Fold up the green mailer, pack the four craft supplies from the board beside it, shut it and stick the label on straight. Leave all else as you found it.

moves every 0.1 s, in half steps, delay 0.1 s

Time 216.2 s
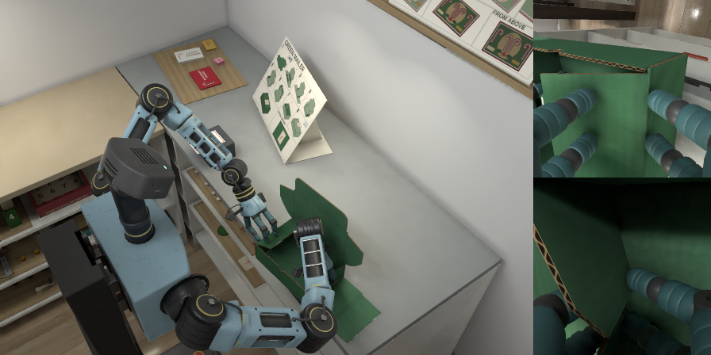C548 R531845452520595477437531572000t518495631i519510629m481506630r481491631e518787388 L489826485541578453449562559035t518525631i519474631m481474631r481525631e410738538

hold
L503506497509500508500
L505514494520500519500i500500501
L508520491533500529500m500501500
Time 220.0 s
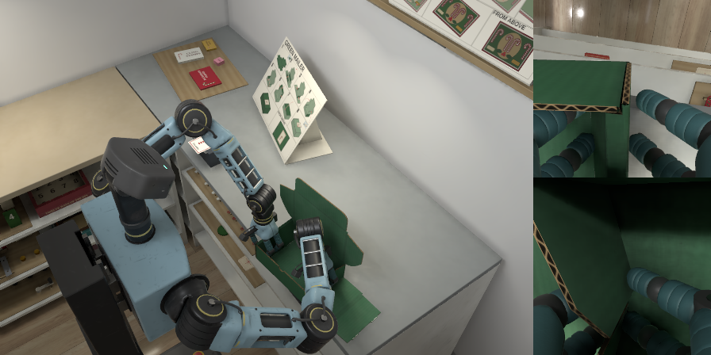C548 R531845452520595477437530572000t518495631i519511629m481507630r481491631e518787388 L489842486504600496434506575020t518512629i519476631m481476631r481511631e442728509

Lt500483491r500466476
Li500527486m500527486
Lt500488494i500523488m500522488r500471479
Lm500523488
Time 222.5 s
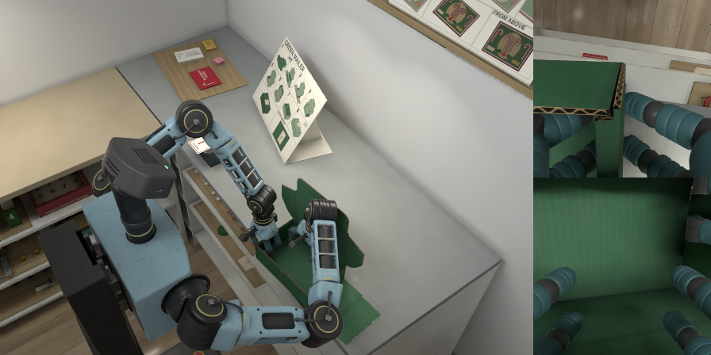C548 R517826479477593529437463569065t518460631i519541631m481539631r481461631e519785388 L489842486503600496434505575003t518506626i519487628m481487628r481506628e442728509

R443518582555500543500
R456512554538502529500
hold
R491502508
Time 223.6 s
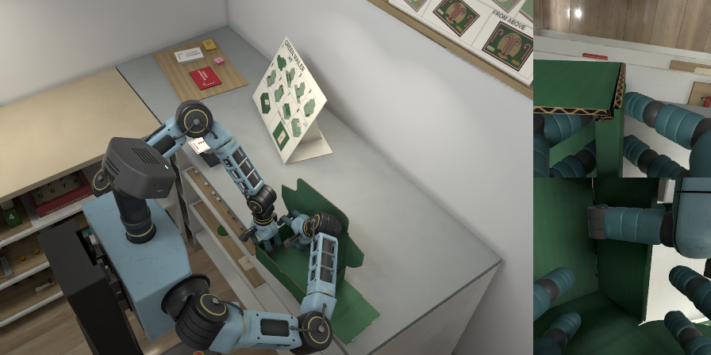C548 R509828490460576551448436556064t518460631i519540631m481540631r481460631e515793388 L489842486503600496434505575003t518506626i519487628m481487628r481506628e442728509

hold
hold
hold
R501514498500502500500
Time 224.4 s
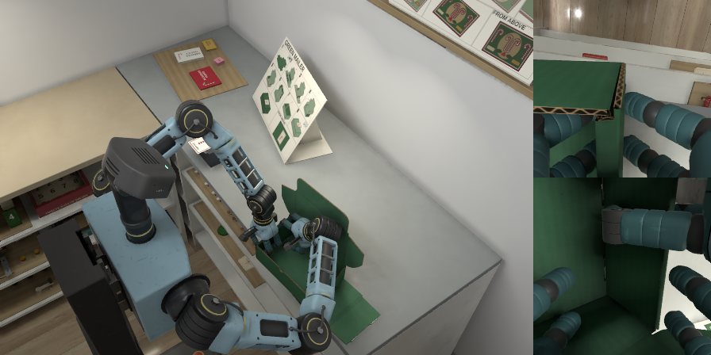C548 R509833490460576551449435557064t518460631i519540631m481540631r481460631e514795387 L489842486503600496434505575003t518506626i519487628m481487628r481506628e442728509

R498522499
R498518499
hold
Ri500495500
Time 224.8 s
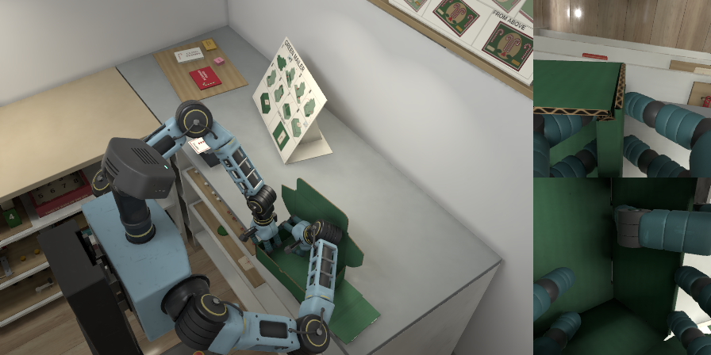C548 R509835490460576552449435556069t518460631i519545631m481543631r481460631e513796387 L488842486503600496434505575003t518506626i519487628m481487628r481506628e443728509

Ri500493500m500496500
Ri500492501m500495501
Ri500491501m500494501
Ri500490501m500494501 Lt500494498i500516493m500517492r500478486
Ri500489501m500493501 Lt500499500i500509497m500510496r500484491
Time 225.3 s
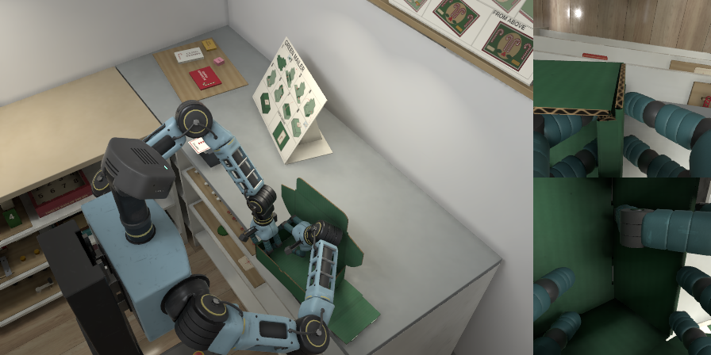C548 R509835490460575552449434556069t518460631i519545631m481543631r481460631e513796387 L488842486503600496434505575003t518507626i519487628m481487628r481506628e443728509

Ri500488501m500493500 Lt500502501i500505498m500506497r500488493
Rm500492500 Lt500503502i500502500m500503499r500491496
Ri500488500 Lt500504502i500499500m500501500r500493497
Ri500487500 Lt500504502i500498500m500499500r500495497
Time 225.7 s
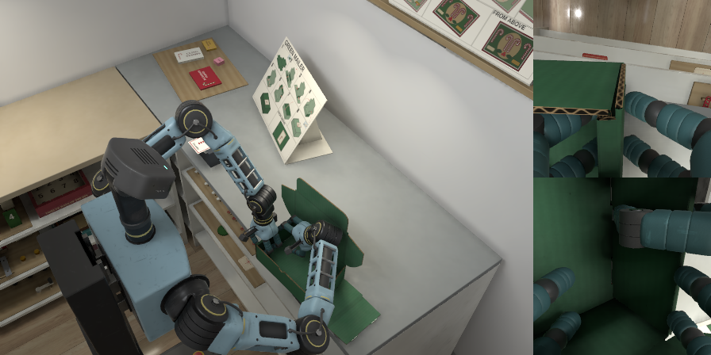C548 R509835490460575552449434556067t518460631i519543631m481542631r481460631e513796387 L488842486503600496434505575008t518509628i519486629m481485629r481507629e443728509

Ri500487500m500492500 Li500499500r500497499
Ri500486500 L500502500r500498499
Lt500501500i500499500m500499500r500499499
Lt500498500i500502500m500502500r500496499
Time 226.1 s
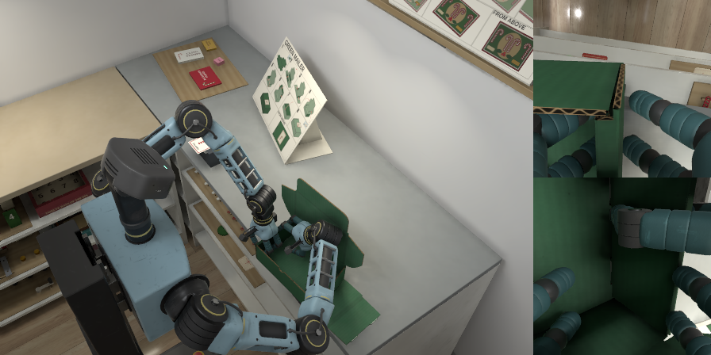C548 R509835490460575552450434556066t518460631i519542631m481541631r481460631e513796387 L488842486503600496434505575012t518512629i519484629m481484629r481507629e443729509

Ri500486500
Li500502500r500496500
Ri500485500 Li500501500m500501500
hold
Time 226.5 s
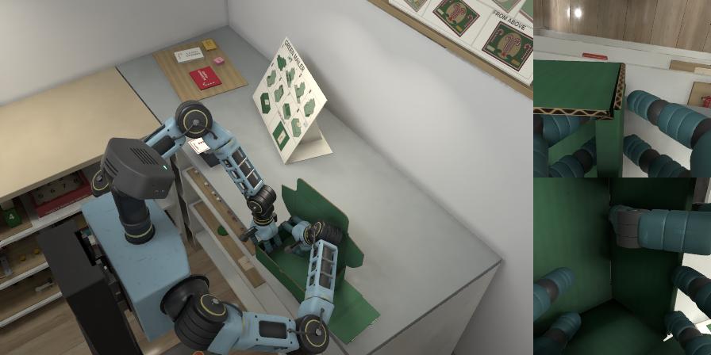C548 R509835490460575552450434556066t518460631i519542631m481540631r481460631e513796387 L488843486503600496434505575010t518511629i519485629m481484629r481507629e443729509

hold
Ri500485500 Lt500501500
hold
Ri500485500
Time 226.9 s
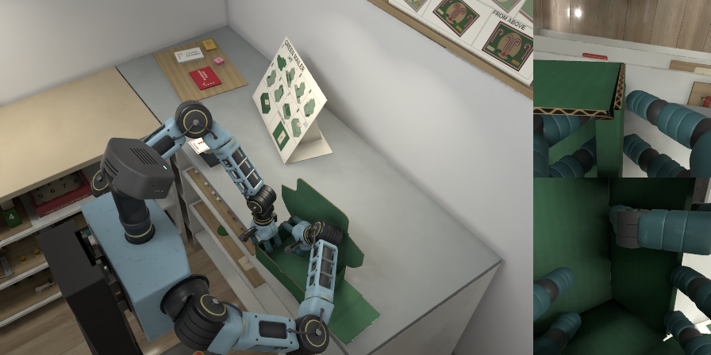C548 R509835490459575552450434556065t518460631i519541631m481540631r481460631e513796387 L488843486503600496434505575010t518511629i519485629m481484629r481507630e443729509

Ri500484500m500493501
hold
hold
Rm500494500
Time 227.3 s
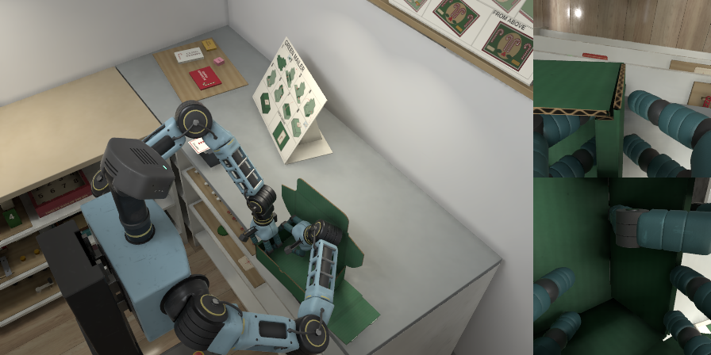C548 R509835490459575552450434556064t518460631i519540631m481539632r481460631e513796387 L488843486503600496434505575011t518511629i519485629m481484629r481507630e443729509

hold
hold
Lr500497499
hold
Rm500495499
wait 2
Rm500496500
hold
Ri500484499
hold
Rm500497500
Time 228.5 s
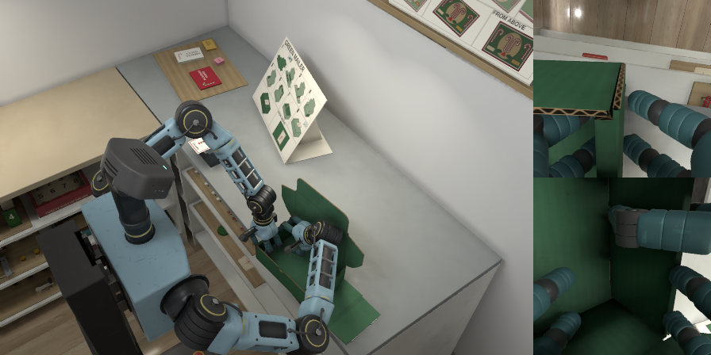C548 R509835490459575552450434556064t518460631i519540631m481539631r481460631e513796387 L488843486503600496434505575011t518511629i519484629m481484629r481507630e443729509

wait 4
R500496497t500512500i500496500m500487500r500512500 Lt500497499i500505499m500505499r500492497
R501482496i500499500m500488500 Lt500495498i500508497m500509497r500489495
R502468494t500512500i500500499m500488500r500512500 Lt500495498i500508497
R504456485t500499500i500496500m500498500r500501500 L497498500i500508497
R514432455501500498500t500505499i500486498m500492498r500508498 L491498508500502500500
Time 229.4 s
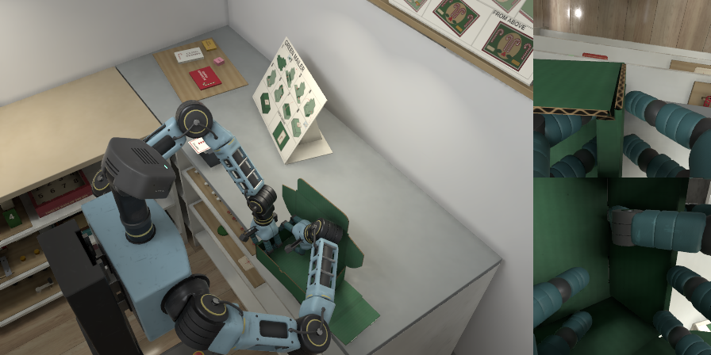C548 R510832490460576551449435557051t518472631i519539631m481529631r481471631e514794386 L489843486503600496434505575006t518508628i519486629m481485629r481506630e443728509

R526414421502502501500t500507498i500482498m500489497r500511497 L485500519500506500500e487504523
R536400393503502503500t500504500i500492500m500497500r500503500 L481500526500508500500e481506533
R539402380503502505500i500496501 L479500529500508500500i500506498e480512538
R538426366506502508500 L479500529500506500500e478508536
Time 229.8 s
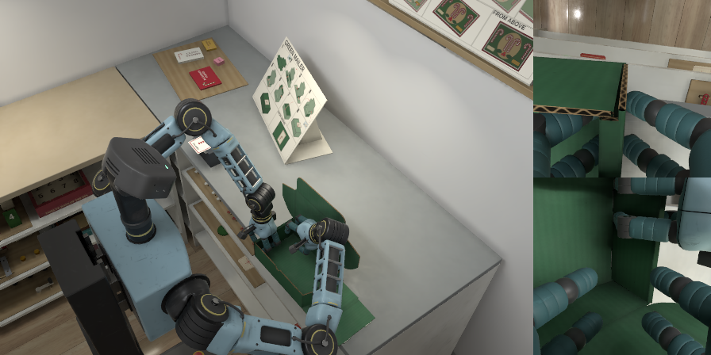C548 R514818477461575553450434557034t518476630i519526630m481522630r481478630e518789372 L487843489503600496437505577006t518509628i519487629m481485629r481506629e440729513

R535460353510504510500 L479500529500506500500e478508533
R530496344511506515500 L479500529500506500500m500509497e476508532
R528520340513508516500 L480500530500508500500e476510532
R526534340514510517500 L480500530500508500500e475508531
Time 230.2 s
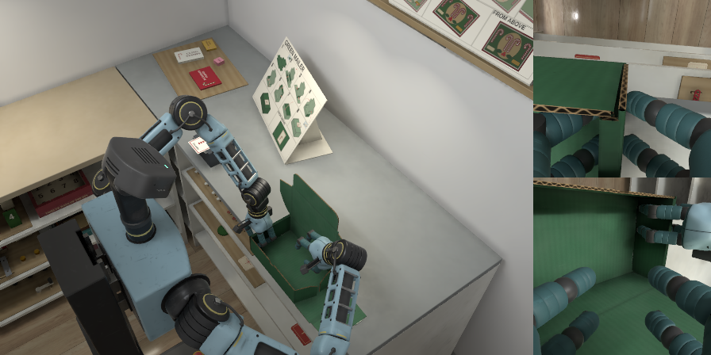C548 R521811453459570559456428554035t518474631i519525631m481525631r481475631e513784347 L484843494503600496440505580006t518509628i519487629m481485629r481506629e436730518

R524536348514510514500 L482500529500508500500e476510529
R515526393510506510500 L485500521e483508520
R507512444 Le491506511
R501504483
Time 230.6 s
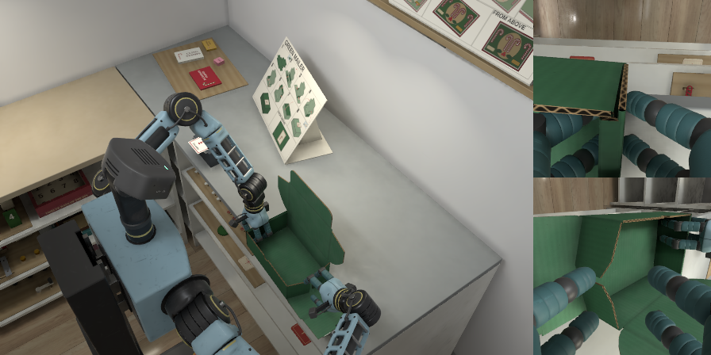C548 R524816430457562566464421551035t518474631i519525631m481525631r481474631e505773331 L481843499503600496443505582006t518509628i519487629m481485629r481506629e432731522

hold
hold
hold
hold
hold
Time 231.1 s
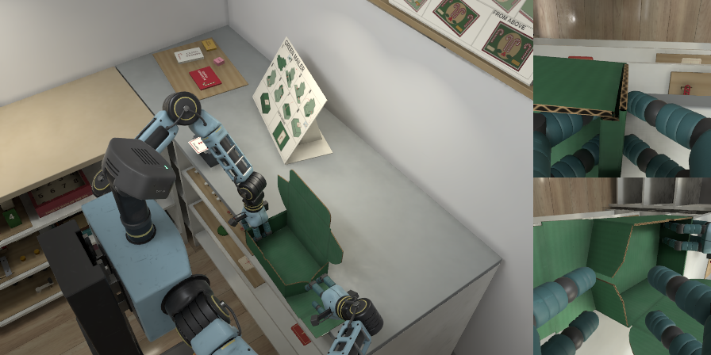C548 R525816429456562566465421550035t518474631i519525631m481525631r481474631e505773331 L481843499503600496443505582006t518509628i519487629m481485629r481506629e432731522

L496500502
hold
Lm500509496
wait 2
Lt500499500i500503499m500505499r500495498
L499498502t500501500i500499500m500500501r500501500e495508509
Lt500502500i500498500m500498500r500502500e497512510
R497498500 Lt500504500i500496500m500496500r500504500
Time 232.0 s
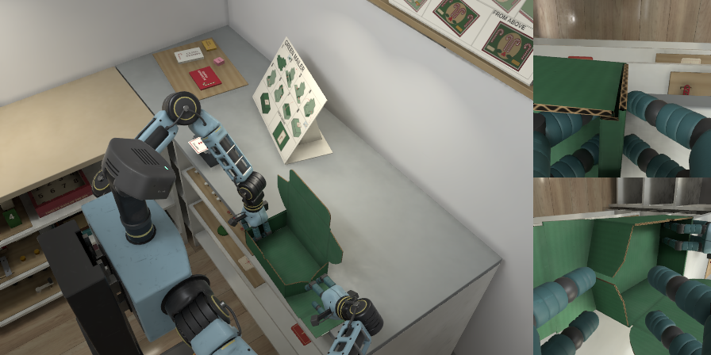C548 R525816429456561566465421550035t518474631i519525631m481525631r481474631e505773331 L481842499503600496443505582008t518510629i519485629m481484630r481507630e432731523

Lt500512501i500489501m500489500r500517500
Lt500525502i500476502m500474501r500530501
Lt500525502m500477501r500529501
Lt500519501m500486501
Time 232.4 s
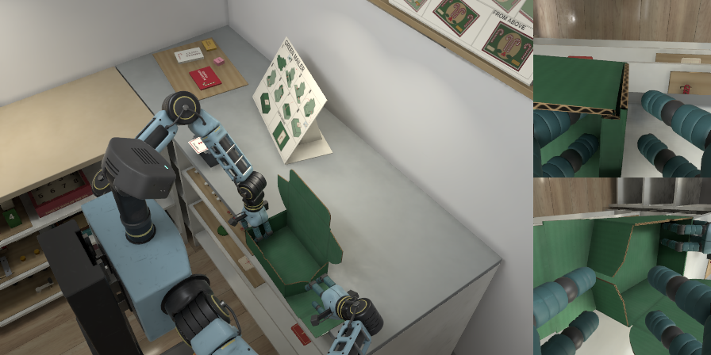C548 R525816429456561566465421550035t518474631i519525631m481525631r481474631e505773331 L481842499503600496443505582046t518531631i519468631m481465631r481530631e432732523

hold
hold
Li500498500
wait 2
L497498500e496508507
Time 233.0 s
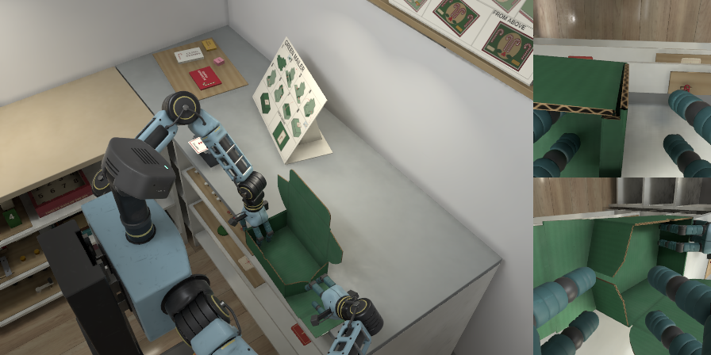C548 R525816429456562566465421550035t518474631i519525631m481525631r481474631e505773331 L481842499503600496443505582063t518539631i519460631m481460631r481539631e432732523

Le493512512
hold
L496478499e477508522
L497440500e459502531
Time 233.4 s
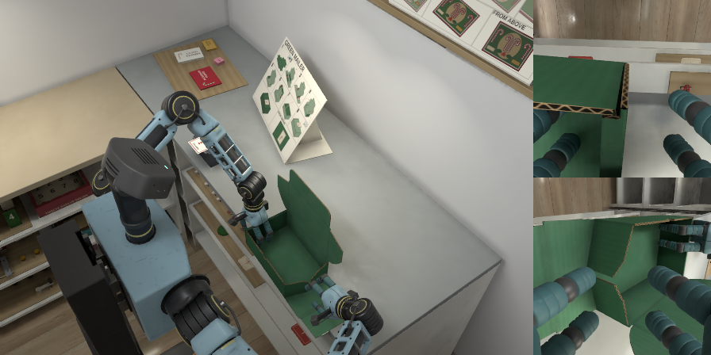C548 R525816429456561566465421550035t518474631i519525631m481525631r481474631e505773331 L481842499503600496443505582063t518539631i519460631m481460631r481540631e430733525

L501406498e447484529
L507390498501500498500
L527406489504502498500
L556440476507506498500
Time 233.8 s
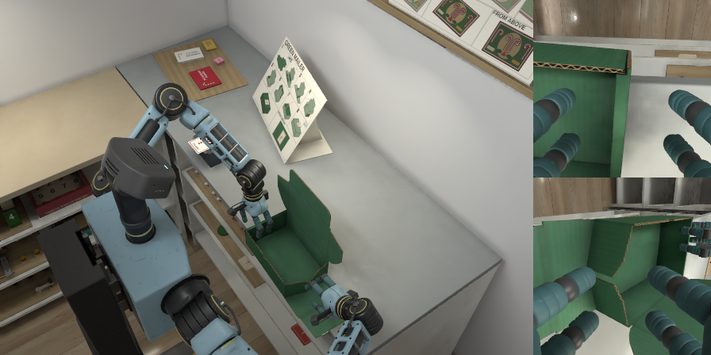C548 R524816429456562566465421550035t518474631i519525631m481525631r481474631e505773331 L482826499504600497443505582063t518539631i519460631m481460631r481540631e423729529

R500508484502502501500 L582474464511508496500
R505524460503504503500 L597496458512510495500
R505540437505506504500 L589522462511508493500
R505548424505506504500 L567558475508506494500
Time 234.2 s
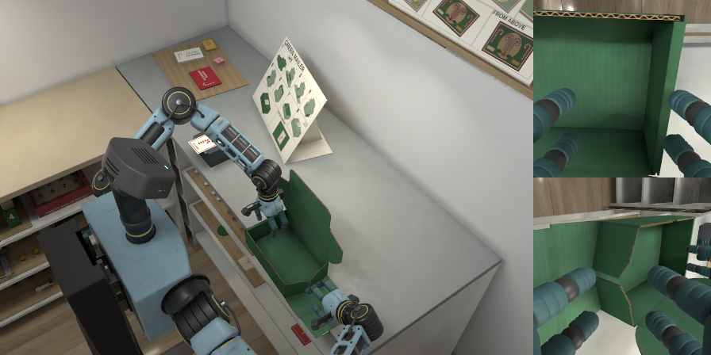C548 R525820424457560567467420550035t518474631i519525631m481525631r481474631e503769328 L497823493505600503447501585063t518539631i519460631m481460631r481540631e434730520

R501552426505506504500 L543590489
R499558432503504503500 L524608502
R494566438 L512602505
R489572444502500501500 L505586504
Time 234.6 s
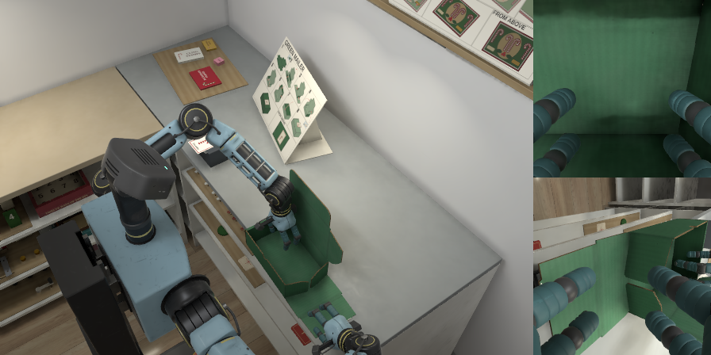C548 R526829412458557570470418549035t518474631i519525631m481525631r481474631e501763325 L503839492506600504448500586063t518539631i519460631m481460631r481540631e443741516

R487562456 L499558502
R490538474500500500500 L497532500
hold
hold
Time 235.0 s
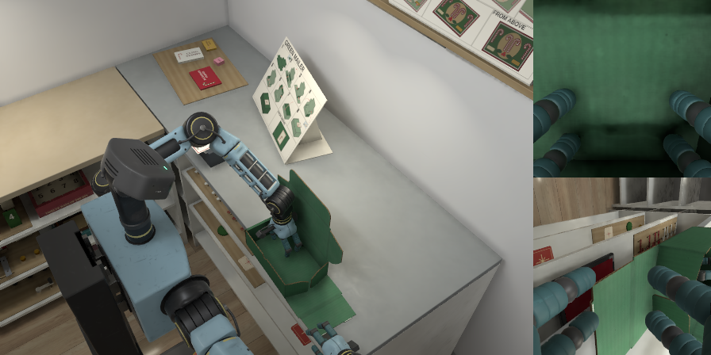C548 R524837406458557571470418548035t518474631i519525631m481525631r481474631e501764325 L504845492507600504448500586063t518540630i519461631m481460631r481540631e444744515

Lt501500501
Li500499501
hold
hold
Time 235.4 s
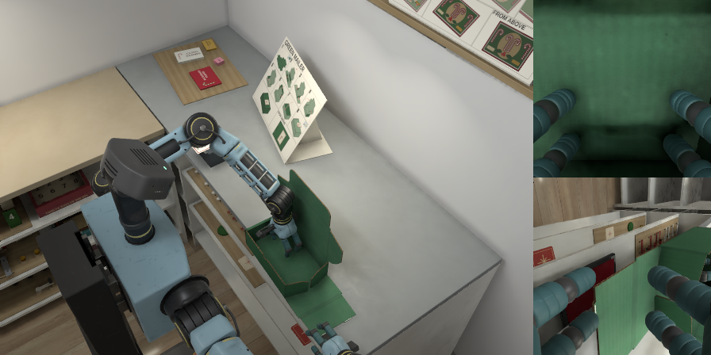C548 R525837406458557570470418548035t518474631i519525631m481525631r481474631e501764325 L504845492507600504449500586063t518540631i519461631m481460631r481540631e444744515

hold
R500496503
Lt501500501i500498501
R500498503
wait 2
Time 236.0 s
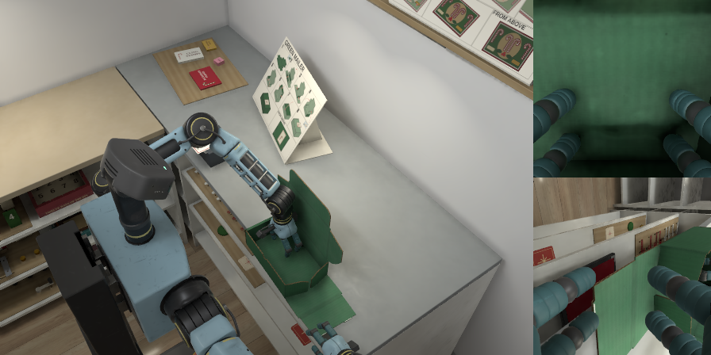C548 R525837407458557570470418548035t518474631i519525631m481525631r481474631e501764325 L504845492507600504449500586063t519540631i519461631m481460631r481540631e444744515

Li500498502
R497500503
R496514507
R494530513
R494542516
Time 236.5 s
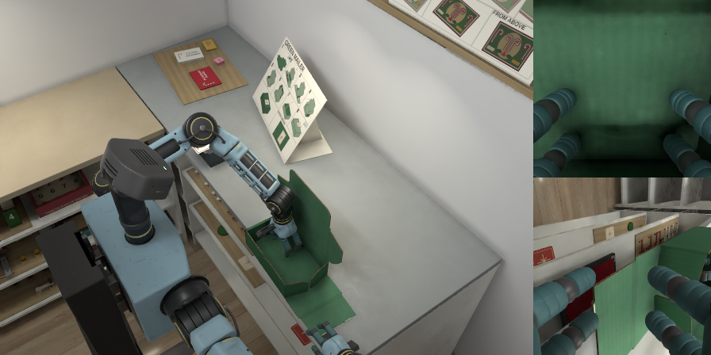C548 R524838407458557570470418548035t518474631i519525631m481525631r481474631e501767325 L504845492507600504449500586063t519540631i519461632m481460631r481540631e444744516

R493544518 Lt500501501
R487532525
R479516535
R473504542 Li500497500
